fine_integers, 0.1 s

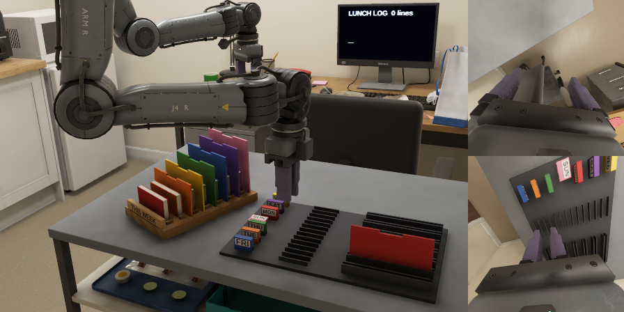R 333 -269 979, 0 1 -100, 85 53 0, 20. L 555 350 1048, 0 0 -100, 0 100 0, 94. Base. Camera -128 -1056 1410, 38 85 -36, 91 -42 -4
33281,-26867,97859,-15162,-27485,-80,1991,55487,34975,104794,3,31405,5,9400,0,0,0

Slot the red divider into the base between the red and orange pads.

36766,-30984,97725,-14442,-27868,66,1991,55482,34967,104787,3,31415,-1,9400,0,1,0
